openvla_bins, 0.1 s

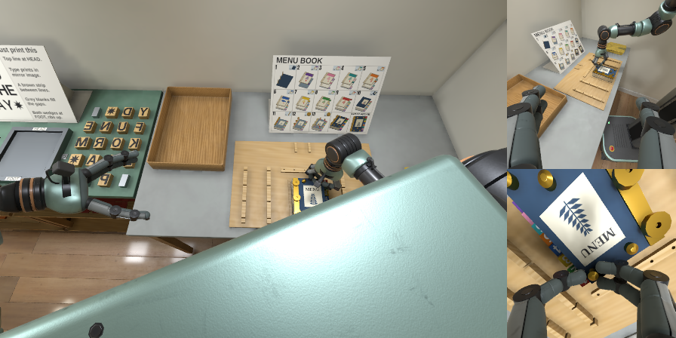R 242 50 826, 0 44 90, -80 -54 27, 12, tips 0 -15 129, 12 14 130, -12 14 130. L -256 34 497, 80 -7 59, 37 83 -41, 126, tips 0 75 145, 12 -74 147, -12 -74 147. Base. Camera 816, 0 -44 -90

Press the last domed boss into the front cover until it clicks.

128 128 127 128 128 128 27 128 128 128 128 128 128 128 128 128 128 128 128 128 128 128 255 128 128 128 128 128 128 128 128 128 128 128 128
